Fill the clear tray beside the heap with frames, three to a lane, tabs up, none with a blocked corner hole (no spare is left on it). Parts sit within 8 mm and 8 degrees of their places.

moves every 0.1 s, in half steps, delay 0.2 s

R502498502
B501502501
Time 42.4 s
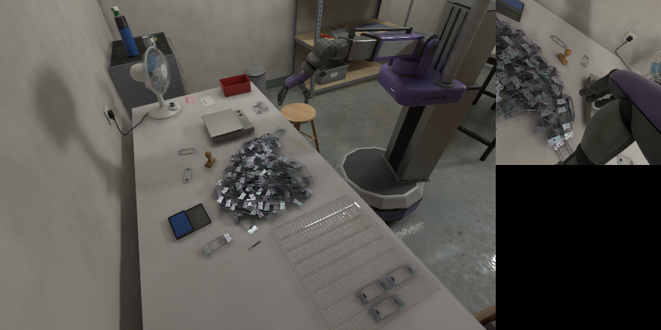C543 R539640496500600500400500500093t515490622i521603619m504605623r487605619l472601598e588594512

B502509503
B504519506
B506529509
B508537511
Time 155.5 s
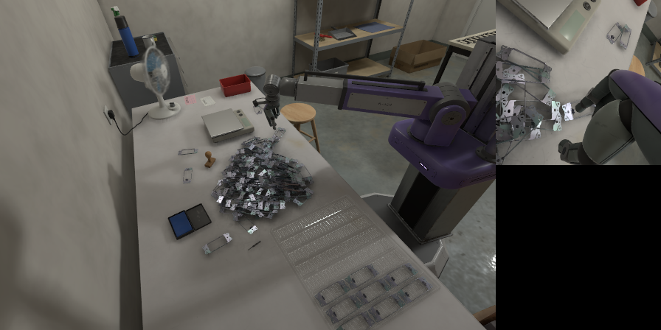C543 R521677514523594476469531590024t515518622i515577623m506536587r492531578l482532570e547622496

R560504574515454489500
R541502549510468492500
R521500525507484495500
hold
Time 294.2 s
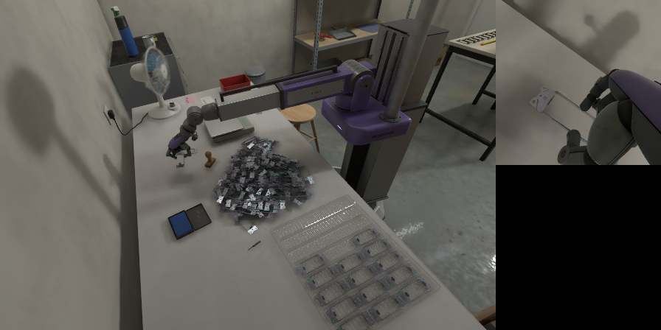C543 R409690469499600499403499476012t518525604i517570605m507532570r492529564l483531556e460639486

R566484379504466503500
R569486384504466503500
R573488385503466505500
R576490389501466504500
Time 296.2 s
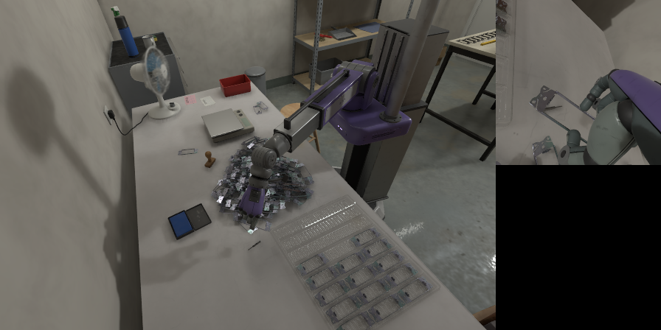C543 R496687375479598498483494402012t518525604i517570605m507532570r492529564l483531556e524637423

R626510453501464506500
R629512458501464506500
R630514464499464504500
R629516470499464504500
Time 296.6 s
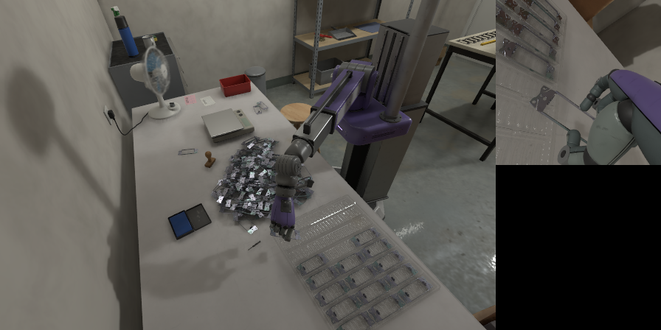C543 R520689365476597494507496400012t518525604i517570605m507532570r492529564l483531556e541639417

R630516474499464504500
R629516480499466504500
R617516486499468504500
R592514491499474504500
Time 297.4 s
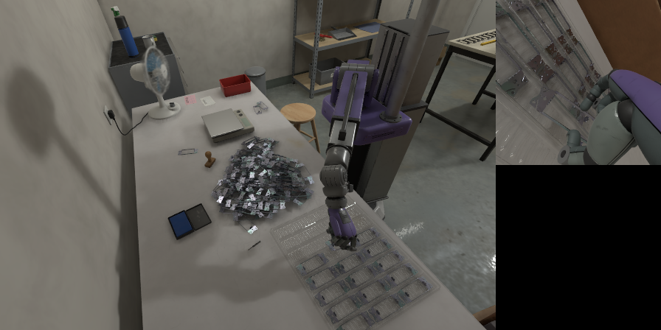C543 R559695357474595485542497409012t518525604i517570605m507532570r492529564l483531556e566644412

hold
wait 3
R498498500
Rt499510497i502488495
hold
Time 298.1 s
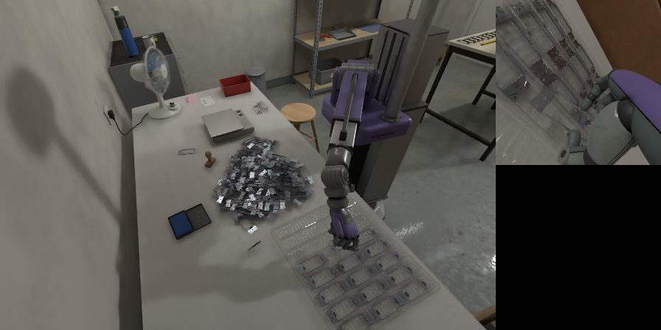C543 R559695357474595485542497409012t518525604i517570605m507532570r492529564l483531556e566644412

hold
R500506502502498500500
R502516502502498498500
R502528502
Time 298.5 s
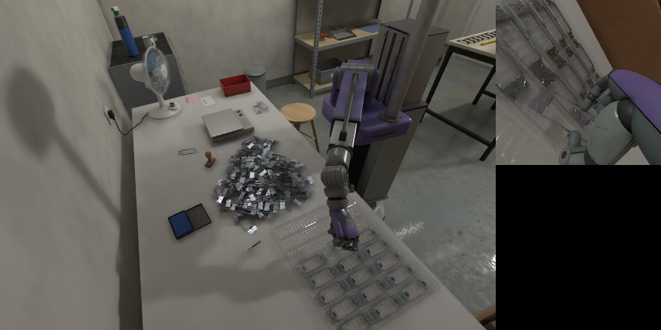C543 R559695357474595485542497409012t517524605i517570605m507532570r492529564l483531556e566644412

R502532502501500496500
R500528502
R500516502
R500508502
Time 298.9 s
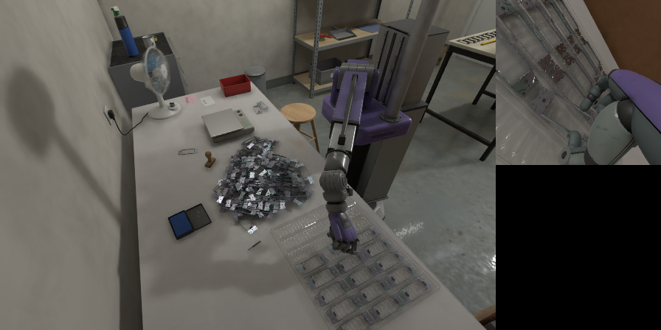C543 R559701357476596486543497410012t517524605i517570605m507532570r492529564l483531556e565649411

hold
hold
hold
Rt500506498i501494498r500500499
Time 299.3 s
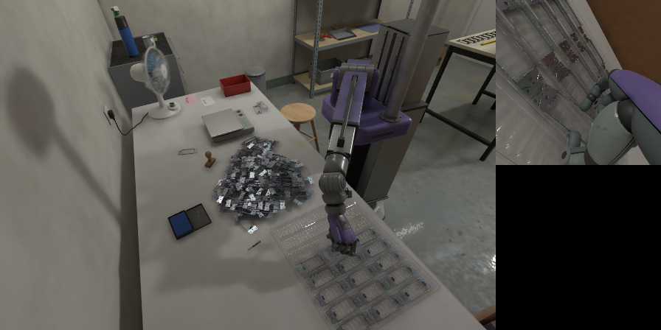C543 R559703357476596486543497410012t517524605i517570605m507532570r492529564l483531556e565650411

R500496502t500499500i500499500r500500501
Ri500501500r499500500
R500494502t500498500i500502500m500500502r500500501l500500502
Rt500496501i499506500m500501508r499501506l500500506
R500492500t500495501i499506500m500502511l500500505
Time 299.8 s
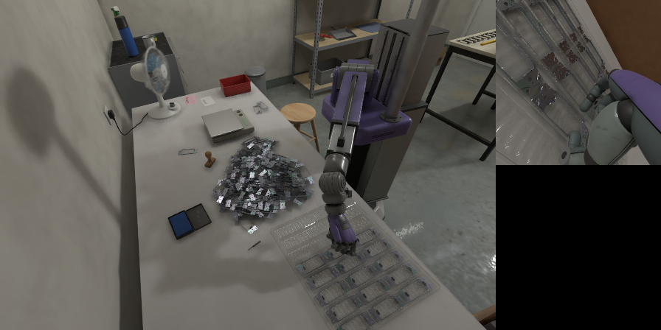C543 R559702357476596486543497410013t517524605i517570605m507532571r492529565l483531557e565650411

R500484500i499505500m500502511l500501509
R498472502502502500500t500498500m500503508r500502505l500501504
R482456506503508496500m500502505r500502505
R459446510504520491500m500502503r500501503l500501502
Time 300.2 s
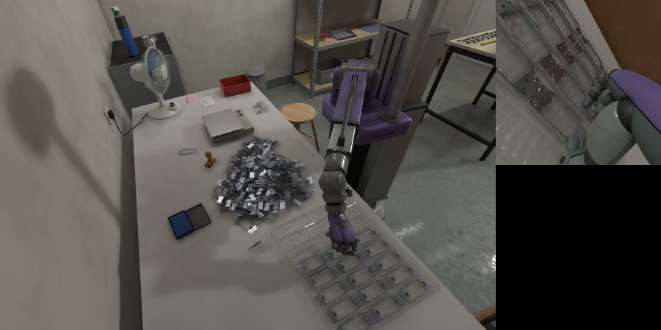C543 R559700357476596486543498410021t517519606i516576605m507535583r492530572l482531565e565647411

R424446519508538481500r500500504l500501506
R397450525511554476500l500501505
R376458535514564472500
R369462542514568470500
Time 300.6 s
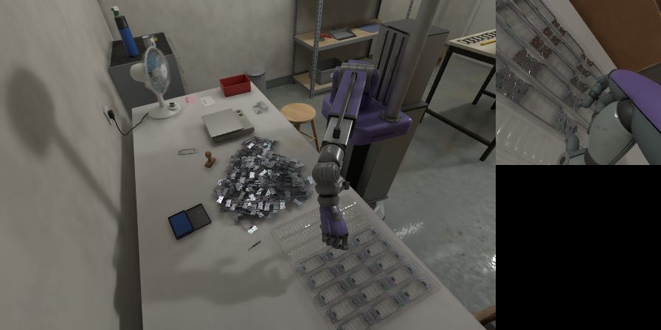C543 R547690360485599495522499402023t517519606i516577605m507536586r492531578l482532569e556639412

R367468548512572470500l500500501
R368472554512574472500
R371476561512576474500
R372476565512576474500
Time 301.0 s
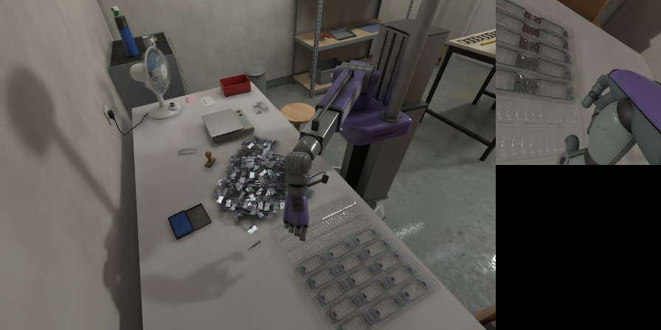C543 R523684370506600506476507403023t517519606i516577605m507536586r492531578l482532570e537632415

R375480572511578476500
R376482576511578478500
R379486581510578480500
R382490585508578479500
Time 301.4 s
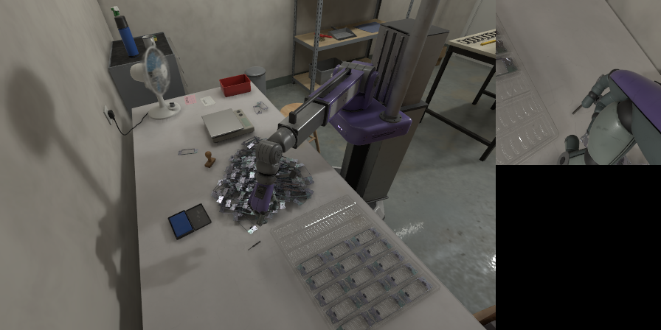C543 R499680382526596505434521428023t517519606i516577605m507536586r492531578l482532570e519627422

R385492592508578481500
R390494595508578483500
R395494599509578486500
R399498601509578488500
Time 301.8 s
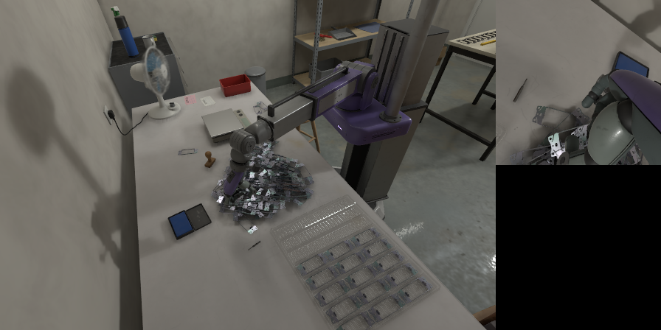C543 R478678399539592492411535470023t517519606i516577605m507536586r492531578l482532570e501624431

R402498606508578489500
R408500607508576491500
R411502612510576492500
R416504615509576494500
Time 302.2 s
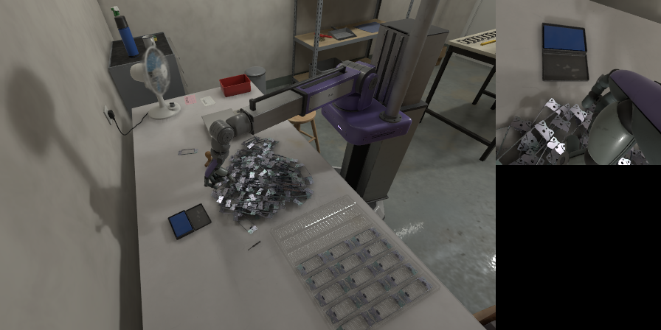C543 R459678418538589476411543519023t517519606i516577605m507536586r492531578l482532570e486623442

R422506618509576496500
R428506620511574496500
R431508624511574498500
R437510626513572499500
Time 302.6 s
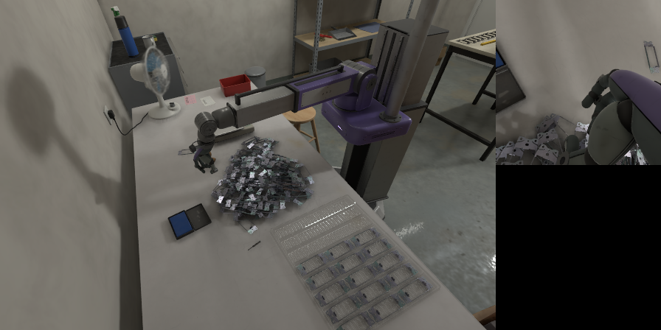C543 R443679440527590465434544561023t517519606i516577605m507536586r492531578l482532570e473623454

R444512629512572501500
R448512630514572501500
R456514630514570503500
R460516631516570503500
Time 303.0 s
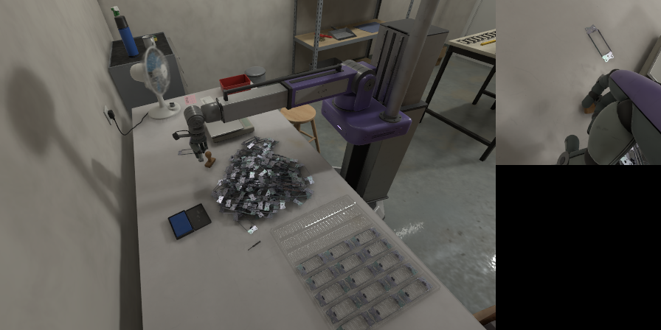C543 R431682464510592462470539587023t517519606i516577605m507536586r492531578l482532570e462625468

R467516628516566503500
R472514621516562503500
R482510594512548502500
R488508567510534502500
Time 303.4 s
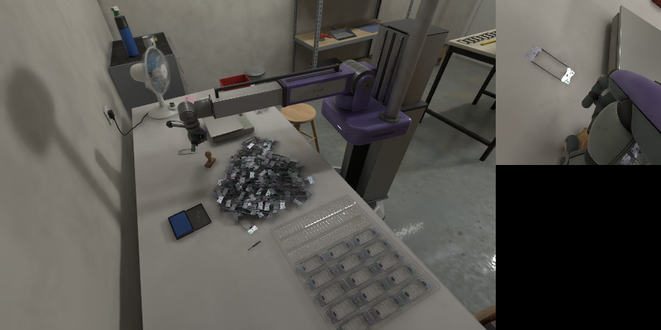C543 R423685488493595471511530595023t517519606i516577605m507536586r492531578l482532570e452629482

R495504534506518501500
hold
hold
R502498502
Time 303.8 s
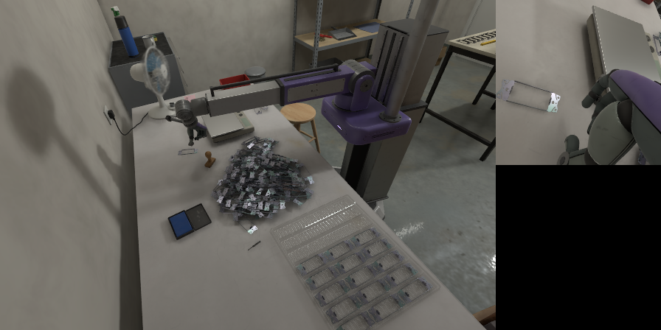C543 R422686497488596477526526593023t517519606i516577605m507536586r492531578l482532570e449631487

hold
hold
R502498500
R504498501
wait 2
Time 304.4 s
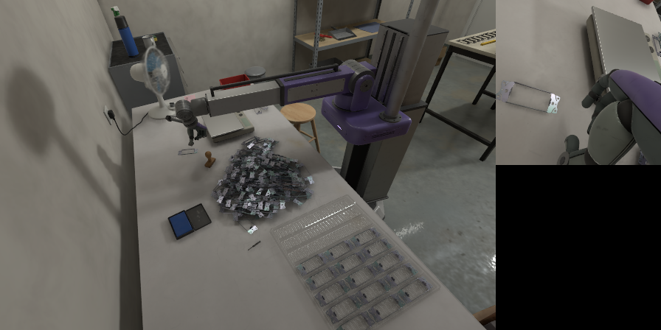C543 R422686497488596477526526593023t517519606i516577605m507536586r492531578l482532570e449631487

hold
R490508508506492501500
R476520515514484503500
R458540526525470507500
R444552533533462509500
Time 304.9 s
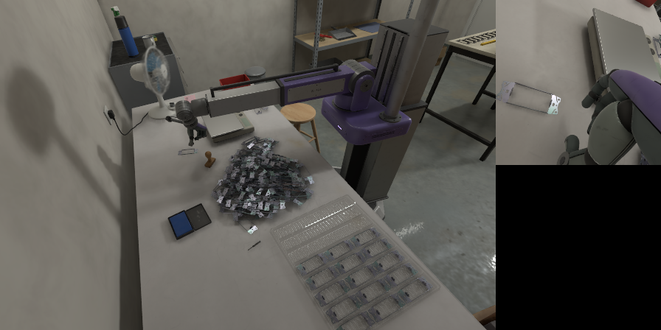C543 R420688498488597480521522595023t517519606i516577605m507536586r492531578l482532570e448633487

R446560532533460507500
R456558525527468506500
R477552513516480503500
R491544506
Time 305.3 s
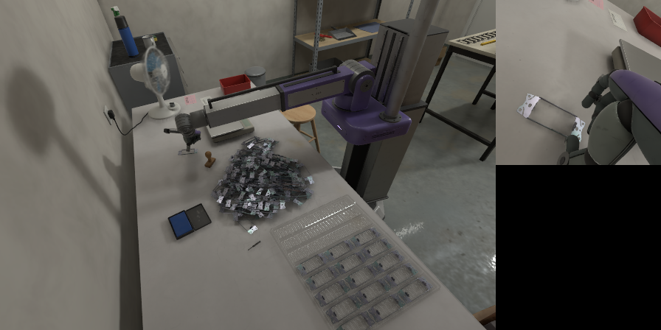C543 R410699505487599496497503600023t517519606i516577605m507536586r492531578l482532570e445646485

R500530502
R502520502
hold
R500502500
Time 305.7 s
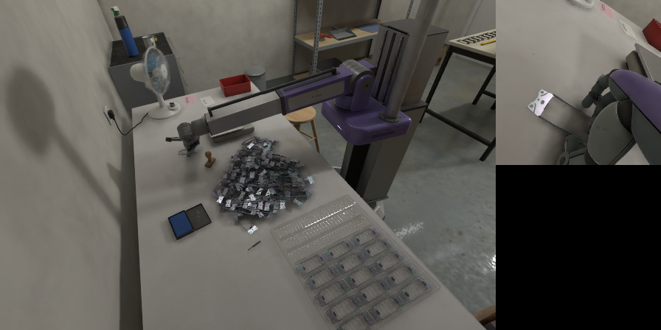C543 R408706506487599499493500600023t517519606i516577605m507536586r492531578l482532570e445653484

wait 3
R502498502t500503499i500497500
Rt501506498i501493500
R502500502t501509498i501490500
Rt501510499i502490499
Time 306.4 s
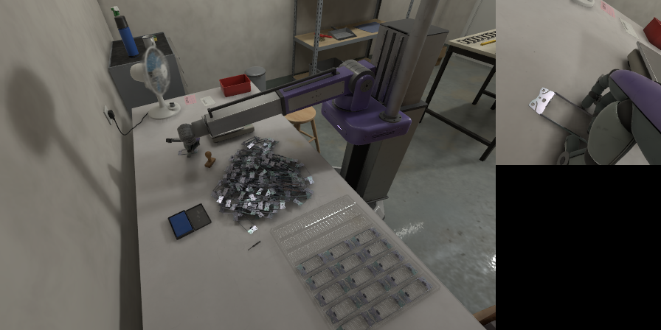C543 R408707505487599499493500600020t517521605i517575605m507536586r492531578l482532570e445654484

Rt500501499i500499499r500500499
Rt500504498i500497498m500498497r500499497l501499497
Rt500504498m500498496r500499496l501499496
Rt500507498i501494498m500498496r500499496
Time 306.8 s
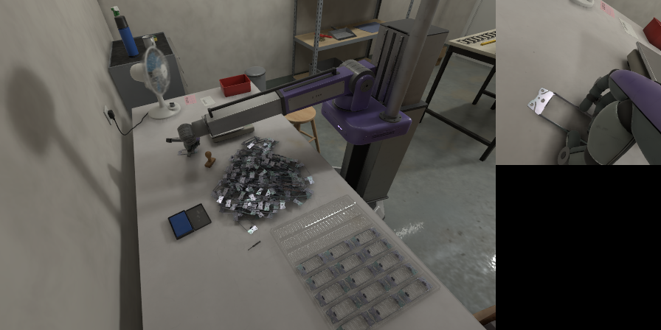C543 R408707505486599499493500600014t517524605i518570605m507536586r492531578l482532570e445654484

Ri501493498m500498496r500499496l501499496
Rt500508497m500498496r500499496l501500496
Rt500509497i501491497m500499496r500499496l501500496
R502498502m500499496r500499496l501500496
